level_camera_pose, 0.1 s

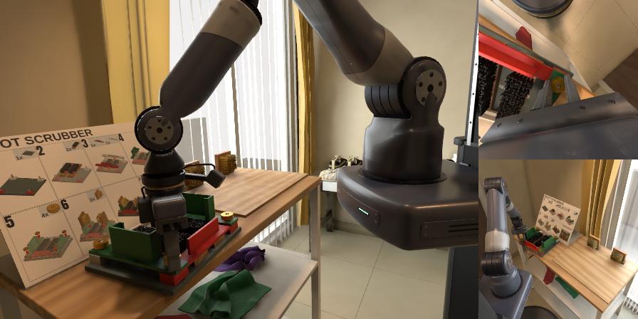R -130 262 466, -1 100 -1, 34 0 -94, 26. Base. Camera 314, -1 20 98, 100 6 0
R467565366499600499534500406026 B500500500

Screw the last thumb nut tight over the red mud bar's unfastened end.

R468566366499600499485499401000
